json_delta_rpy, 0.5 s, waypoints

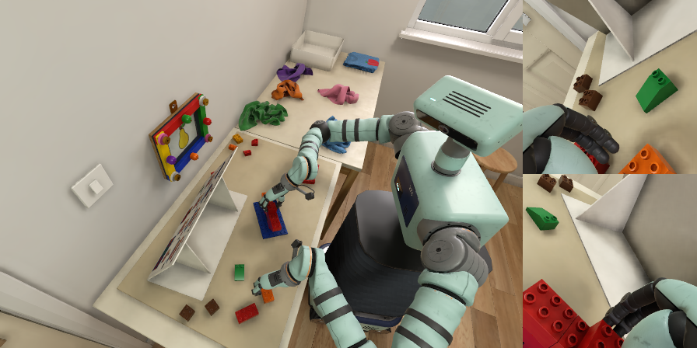R 522 17 88, 0 3 -100, 92 38 1, 26, tips 13 21 104, 18 59 105, 3 60 105. L 503 282 53, 0 0 -100, -92 -39 0, 42, tips 13 -12 104, 18 -66 105, 3 -66 105. Base. Camera 539 528 868, 4 -65 -76, -99 -14 6

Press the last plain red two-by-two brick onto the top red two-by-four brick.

{"right": {"position": {"x": 0.0, "y": 0.0, "z": 6.0}, "rotation": {"roll": -0.9, "pitch": 0.2, "yaw": -0.3}, "grip": 0.43, "thumb": {"thumb_x": -0.1, "thumb_y": -6.0, "thumb_z": 0.1}, "index": {"index_x": 0.0, "index_y": 5.3, "index_z": 0.1}, "middle": {"middle_x": 0.0, "middle_y": 5.8, "middle_z": 0.1}}, "left": {"position": {"x": 2.0, "y": 0.3, "z": -24.0}, "rotation": {"roll": 0.4, "pitch": -0.5, "yaw": -0.8}, "grip": 0.43, "thumb": {"thumb_x": 0.0, "thumb_y": -6.0, "thumb_z": 0.0}, "index": {"index_x": 0.0, "index_y": 5.5, "index_z": 0.0}, "middle": {"middle_x": 0.0, "middle_y": 5.0, "middle_z": 0.0}}, "base": {"forward": 0.1, "left": 0.0, "turn_left": 0.0}}
